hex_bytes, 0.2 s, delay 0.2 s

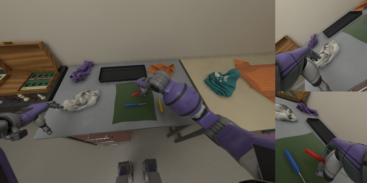R 21 470 323, 0 100 0, -50 0 86, 4, tips 18 33 106, 18 60 108, 6 44 65, -10 42 58. L -379 416 140, 0 100 0, 9 0 -100, 96, tips 15 12 123, 21 -106 124, 4 -106 125, -13 -107 122. Base. Head -5 55. Camera 1341, 0 82 57, 100 0 0

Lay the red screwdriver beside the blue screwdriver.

8E57D28777FC8099B8FFF800800800800800800800800800800800800800800800800800800000800800800800800800800800800800800800800800800800800
